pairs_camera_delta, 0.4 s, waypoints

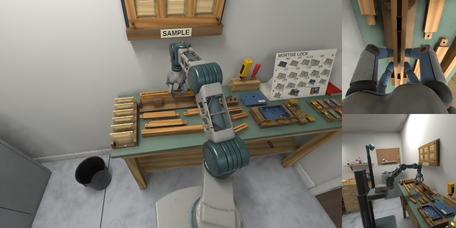R 32 -135 917, 0 66 75, -59 60 -53, 35, tips 0 -27 156, 27 0 157, 0 27 156, -27 0 156. Base. Head -9 49. Camera 656, 0 -66 -75

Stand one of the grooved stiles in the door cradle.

position x=+0 y=+14 z=+17 rotation rx=+0.1 ry=+0.0 rz=+0.0 grip=-15 thumb thumb_x=+0 thumb_y=+21 thumb_z=-10 index index_x=-34 index_y=+0 index_z=-20 middle middle_x=+0 middle_y=-34 middle_z=-20 ring ring_x=+34 ring_y=+0 ring_z=-20 | base forward=+0 left=+0 turn_left=+0.0
